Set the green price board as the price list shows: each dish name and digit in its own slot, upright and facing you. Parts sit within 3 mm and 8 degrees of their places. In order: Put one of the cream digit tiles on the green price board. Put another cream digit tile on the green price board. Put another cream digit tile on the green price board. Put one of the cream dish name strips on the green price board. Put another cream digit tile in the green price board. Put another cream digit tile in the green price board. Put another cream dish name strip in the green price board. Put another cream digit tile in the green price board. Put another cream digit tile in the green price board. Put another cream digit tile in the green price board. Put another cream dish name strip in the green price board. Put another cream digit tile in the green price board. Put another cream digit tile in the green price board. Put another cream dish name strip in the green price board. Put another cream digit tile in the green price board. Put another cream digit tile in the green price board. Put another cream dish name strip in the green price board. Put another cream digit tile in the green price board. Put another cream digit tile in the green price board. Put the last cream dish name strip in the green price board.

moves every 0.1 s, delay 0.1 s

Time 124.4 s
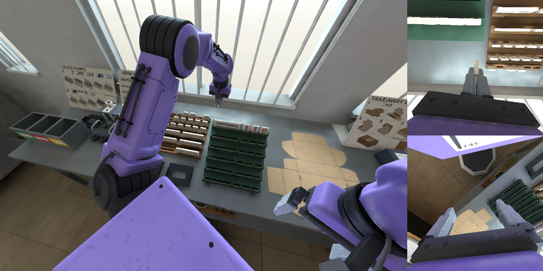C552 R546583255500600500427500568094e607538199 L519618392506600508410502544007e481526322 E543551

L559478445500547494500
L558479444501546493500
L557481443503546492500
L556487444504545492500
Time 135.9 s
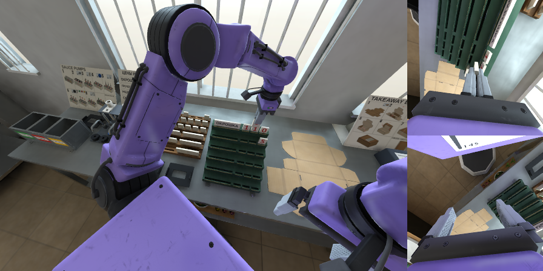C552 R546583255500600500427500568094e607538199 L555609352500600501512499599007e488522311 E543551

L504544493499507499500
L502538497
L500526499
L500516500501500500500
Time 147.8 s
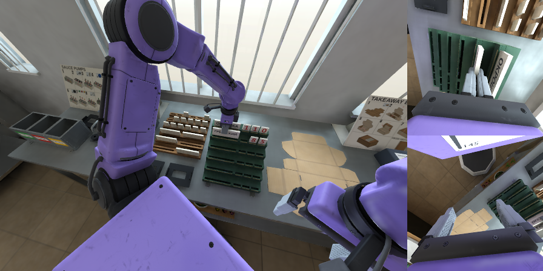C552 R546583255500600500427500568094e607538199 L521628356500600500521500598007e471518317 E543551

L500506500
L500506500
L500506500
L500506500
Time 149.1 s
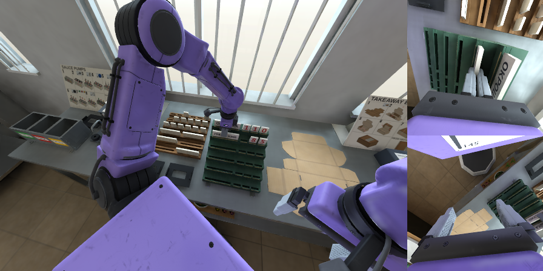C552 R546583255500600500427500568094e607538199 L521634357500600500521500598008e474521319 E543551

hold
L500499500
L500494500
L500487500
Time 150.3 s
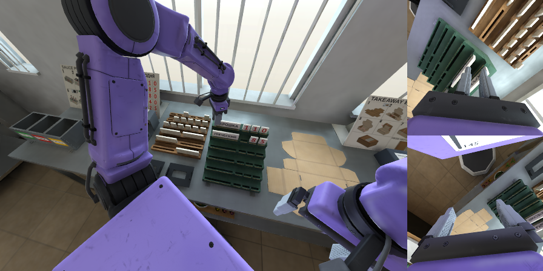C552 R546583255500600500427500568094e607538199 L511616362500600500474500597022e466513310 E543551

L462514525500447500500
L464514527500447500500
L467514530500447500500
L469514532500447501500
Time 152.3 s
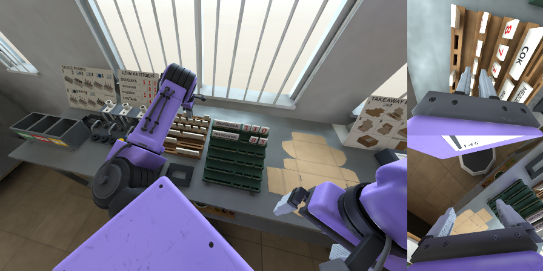C552 R546583255500600500427500568094e607538199 L474656413500600500479500402022e478556342 E543551

hold
L501500500
hold
hold
hold
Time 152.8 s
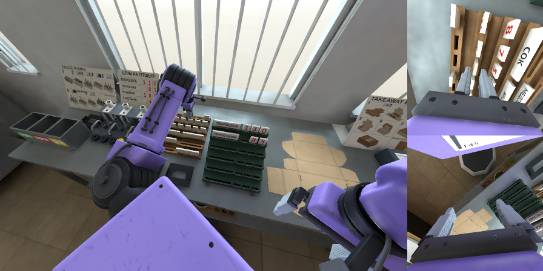C552 R546583255500600500427500568094e607538199 L474656413500600500479500402022e478557342 E543551

L500505500
L500511499
L500518499
L501522500
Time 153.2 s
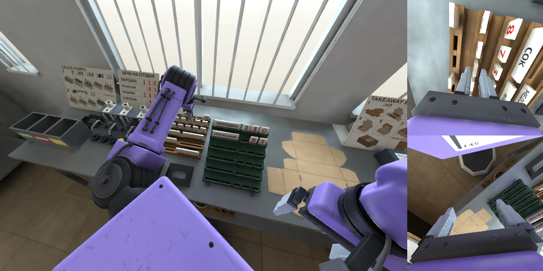C552 R546583255500600500427500568094e607538199 L474659413500600500479500402022e478558342 E543551

L500520500500499500500
L500514500e503513502
L500507500
hold
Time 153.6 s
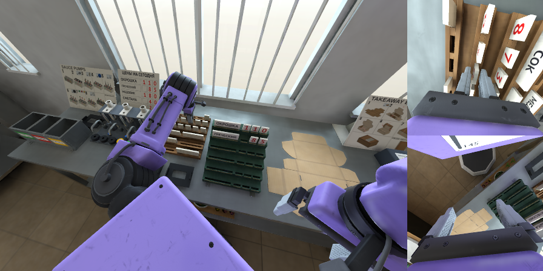C552 R546583255500600500427500568094e607538198 L474666413500600500479500402022e478563343 E543551

hold
hold
L500500500500500500478
hold
hold
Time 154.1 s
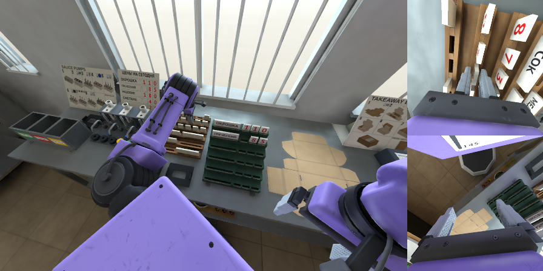C552 R546583255500600500427500568094e607538199 L474666413500600500479500402011e478564343 E543551

hold
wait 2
L500494500
L500487500
L500474499500501500500
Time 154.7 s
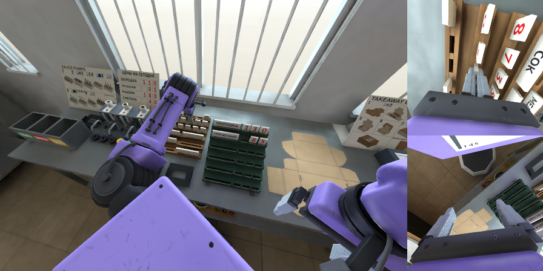C552 R546583255500600500427500568094e607538199 L474665413500600500479500402007e478564343 E543551

L501463497500502500500
L502450489500506500500
L503444477500513501500
L505447460499522501500
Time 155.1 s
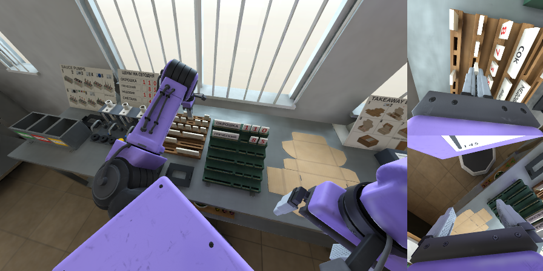C552 R546583255500600500427500568094e607538198 L475650411500600501475501403007e479553340 E543551

L507456444499531501500
L509470432499538500500
L510481426499542500500
L511489424498544501500
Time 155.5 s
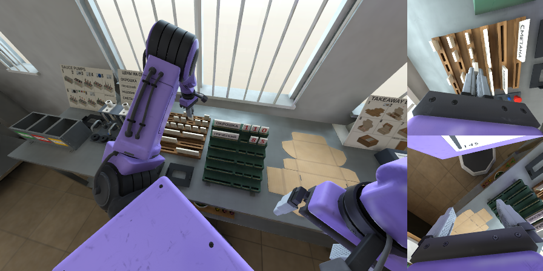C552 R546583255500600500427500568094e607538199 L477635390500600502439502421007e480530326 E543551

L513493423498546501500e495464455
L518495425498548501500
L524495428498550500500
L533495435499551500500
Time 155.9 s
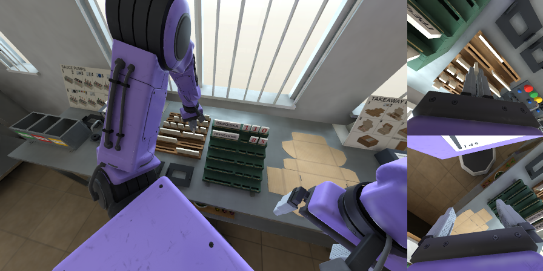C552 R546583255500600500427500568094e607538199 L483633363500600501405500469007e479516309 E543551

L541495442499552500500
L549495452499553500500
L557495461499553500500
L565495470499552500500
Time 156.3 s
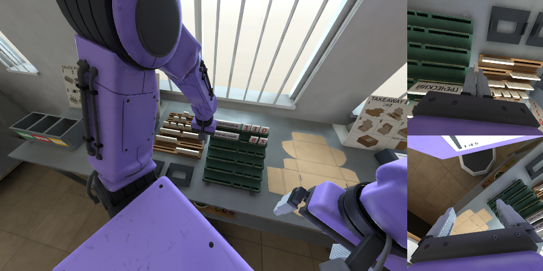C552 R546583255500600500427500568094e607538199 L499630343500600501406499535007e477510297 E543551

L571495479499551500500
L576496487499549500500
L577496494499547499500
L576497498499544499500
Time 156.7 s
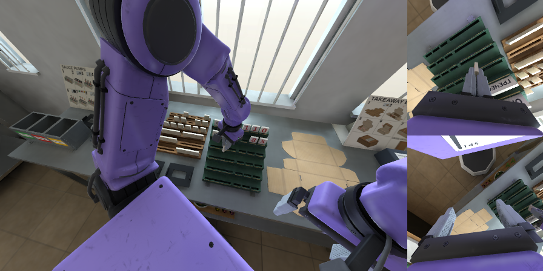C552 R546583255500600500427500568094e607538199 L525629335499600500446499584007e482511297 E543551

L572497500499541499500
L565499500500537499500
L557501499500532499500
L547504499500526499500
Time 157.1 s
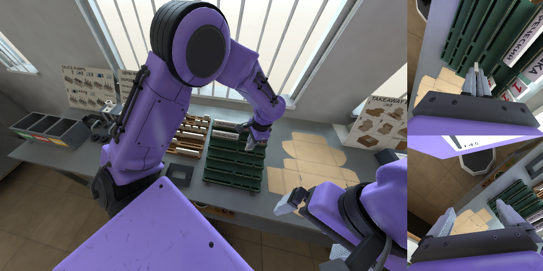C552 R546583255500600500427500568094e607538199 L550628335499600500494500600007e491520304 E543551

L538507500500521499500
L526512500500515499500
L515516500500509499500
L506516500
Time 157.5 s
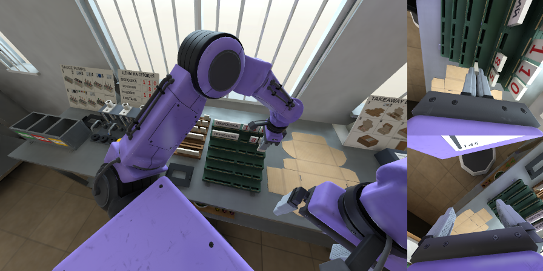C552 R546583255500600500427500568094e607538199 L563631335499600500519500598007e499528308 E543551

L502512500
L501507500
hold
L500501500
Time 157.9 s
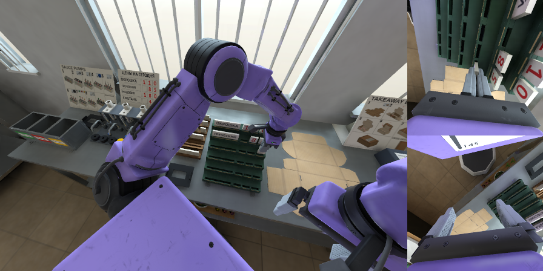C552 R546583255500600500427500568094e607538199 L564635336500600500521500598007e501531310 E543551

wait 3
L500501500
L500503500
L500506500
L499506500
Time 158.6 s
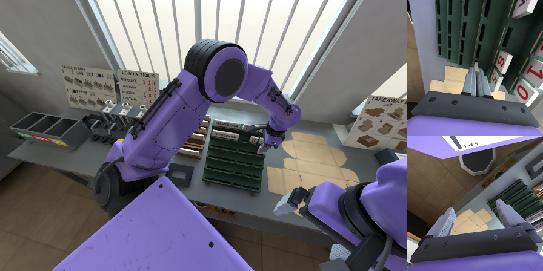C552 R546583255500600500427500568094e607538199 L564635336500600500521500598007e501532310 E543551

L499506500
L500506500
L500506500
L500506500
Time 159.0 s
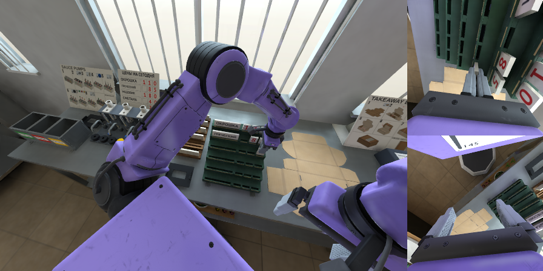C552 R546583255500600500427500568094e607538199 L564638336500600500521500598007e502533310 E543551

L500506500
L500507499
L500505499
hold
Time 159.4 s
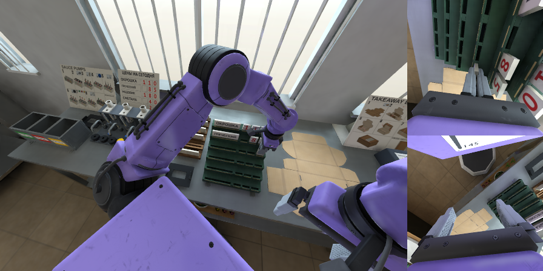C552 R546583255500600500427500568094e607538199 L564640336500600500521500598007e503534311 E543551

hold
L500501500500500500515
hold
hold
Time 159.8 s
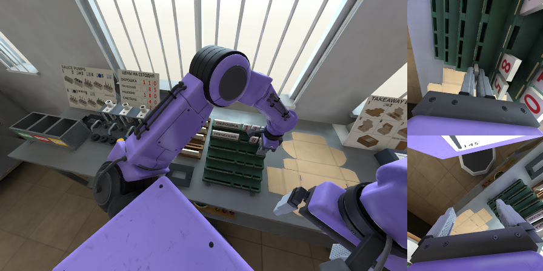C552 R546583255500600500427500568094e607538199 L564641336500600500521500598022e503534310 E543551

hold
L499498500
L499494500
L500487500
L500474500500499500500
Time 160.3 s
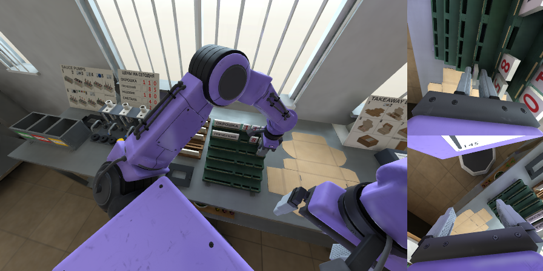C552 R546583255500600500427500568094e607538199 L564640336500600500521500598022e503534310 E543551

L497461502500497500500
L491450508500489500500
L483447514500478500500
L473455523499465500500
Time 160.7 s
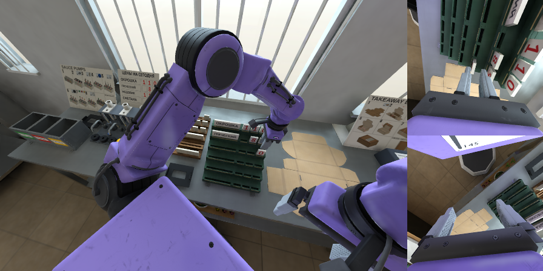C552 R546583255500600500427500568094e607538199 L562625337500600501512499599022e498527308 E543551

L465467529499455501500
L461481534499449501500
L459492535500447501500
L459499535500446500500
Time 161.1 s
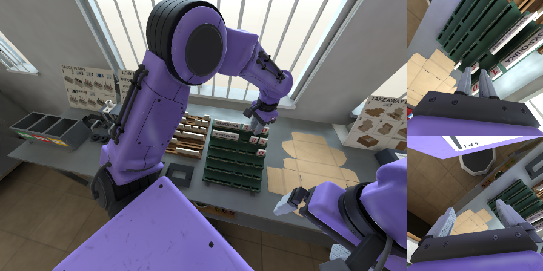C552 R546583255500600500427500568094e607538199 L550614348500600500456500590022e490519305 E543551

L459501534500446500500
L460502534500447501500
L460502534500448501500
L460502534500448501500
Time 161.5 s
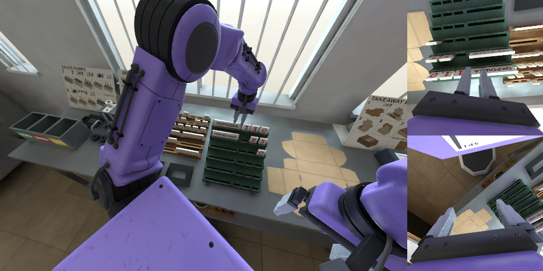C552 R546583255500600500427500568094e607538199 L534614361500600500409500540022e488518304 E543551

L460502534501447500500
L460503534501447500500
L459503534500447500500
L459505534500447501500e505510513
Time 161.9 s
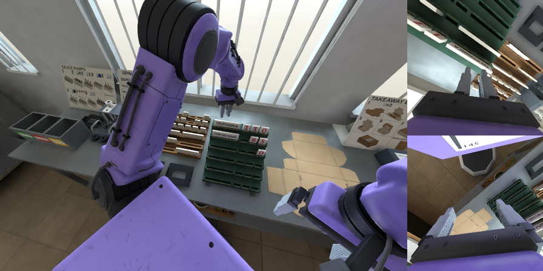C552 R546583255500600500427500568094e607538199 L521615372500600500402500481022e488519306 E543551

L460510534500448501500e506513516
L461522533501449501500e507519521
L463535532501451500500
L469550526501459500500
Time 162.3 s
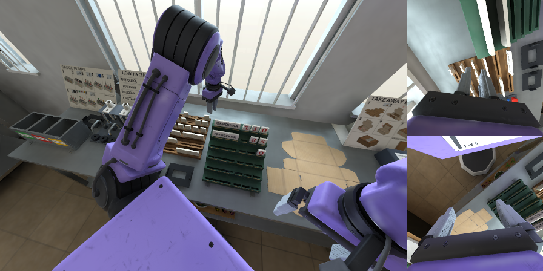C552 R546583255500600500427500568094e607538199 L504621386500600499442500418022e489524313 E543551

L477560520501469500500
L485562512501481500500
L491557507501489500500
L497547502
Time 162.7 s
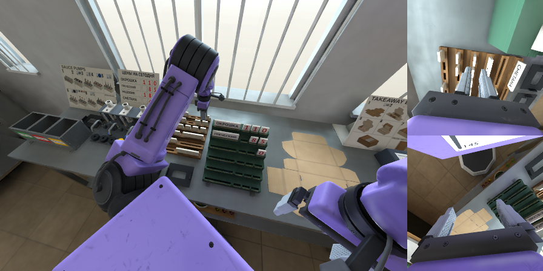C552 R546583255500600500427500568094e607538198 L496642393500600500476500403022e491536324 E543551

L500538500
L501526499500500500500
L500516500
L500508500
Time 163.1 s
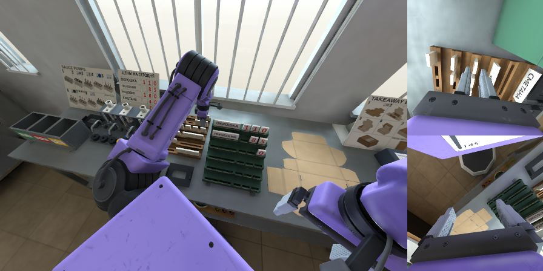C552 R546583255500600500427500568094e607538199 L495655393500600500479500402022e492544330 E543551

L501503500
L501501499
hold
hold
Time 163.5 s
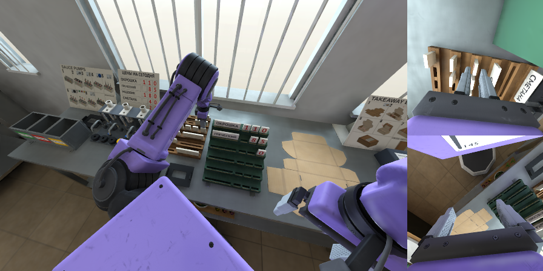C552 R546583255500600500427500568094e607538199 L495656393500600500479500402022e492546331 E543551

hold
L500505500
L500510499
L499518499
L499522499
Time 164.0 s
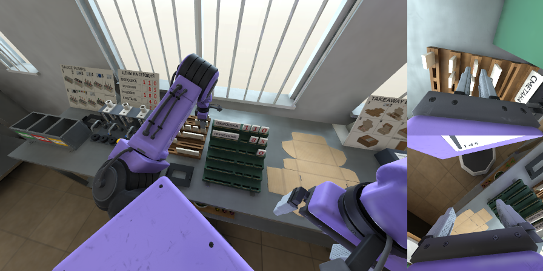C552 R546583255500600500427500568094e607538199 L495658393500600500479500402022e492547331 E543551

L499520500
L500514500
L500507500
hold
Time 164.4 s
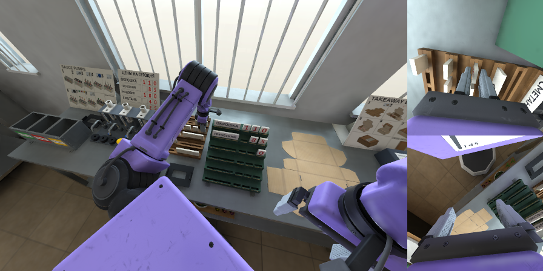C552 R546583255500600500427500568094e607538198 L495665393500600499479499402022e492552333 E543551

hold
hold
L500500500501500500478
hold
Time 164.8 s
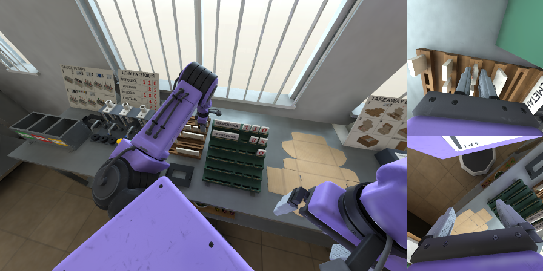C552 R546583255500600500427500568094e607538199 L495666393500600500479500402022e492552333 E543551

hold
hold
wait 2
L500494500
L500486500
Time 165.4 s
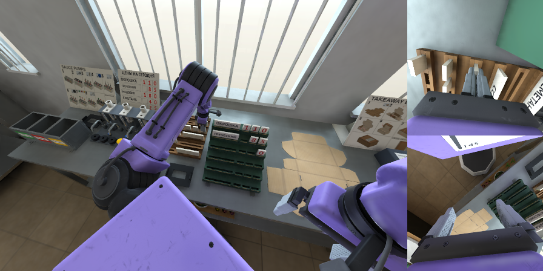C552 R546583255500600500427500568094e607538199 L495666393500600501479500402007e492552333 E543551

L500473500
L500461499499501500500e501476487
L501445499499502500500
L503434497499504500500
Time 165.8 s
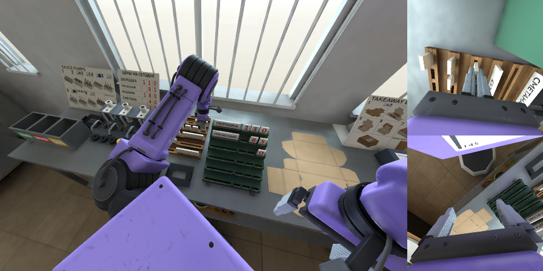C552 R546583255500600500427500568094e607538198 L495657393500600501479501402007e492546330 E543551

L505426495500508500500
L508423491500513501500
L513424487499521501500
L519429482499529501500
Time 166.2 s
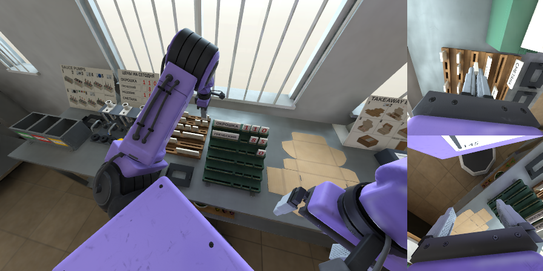C552 R546583255500600500427500568094e607538199 L497635392501600501472501404007e490531320 E543551

L526443476499539500500
L531458471499547500500
L533476468499552501500e495484477
L534490467499553501500e497489482
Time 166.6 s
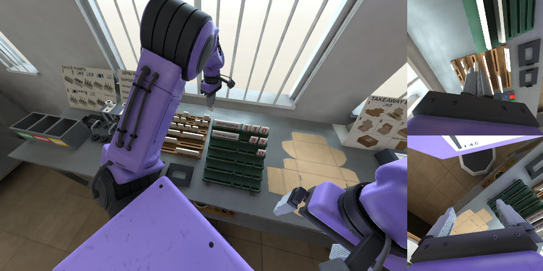C552 R546583255500600500427500568094e607538199 L504611385500600501437501423007e486519309 E543551

L535499467499554500500e498492487
L535502467499553500500e496493491
L534503468499553500500e495495493
L534503467499552500500
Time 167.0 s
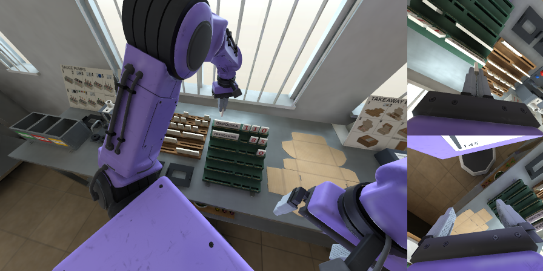C552 R546583255500600500427500568094e607538199 L519607371500600500401500489007e485516303 E543551

L534503468499553499500
L534503468500553499500
L534503468500552499500
L534504467500552500500
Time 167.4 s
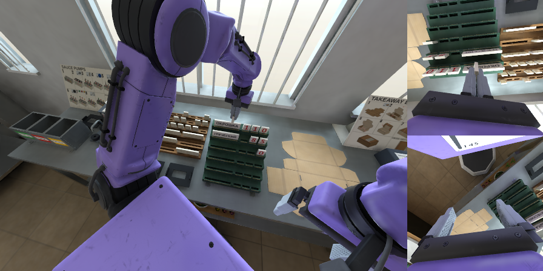C552 R546583255500600500427500568094e607538199 L532608359500600500416500555007e484514302 E543551

L534507467500552500500
L534511468500552500500
L533520469499550500500
L530529472499546500500
